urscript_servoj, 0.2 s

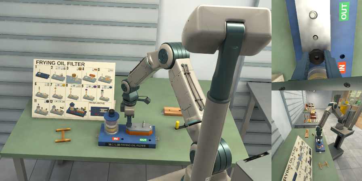R joints 2 47 12 96 -14 39 -48, 598 61 85, -1 0 -100, -91 41 1, 27. Torso joints 599. Base. Camera -513 563 1060, 76 -36 -54, -41 -91 4
servoj([0.0363, 0.8219, 0.2102, 1.6788, -0.2515, 0.6771, -0.8431])
rq_move(193)
set_torso([0.599])
set_base([0.000, 0.000, 0.0000])

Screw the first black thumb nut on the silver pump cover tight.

servoj([-0.0122, 0.8164, 0.1404, 1.6773, -0.1651, 0.6697, -0.6163])
rq_move(211)
set_base([0.000, 0.000, 0.0002])
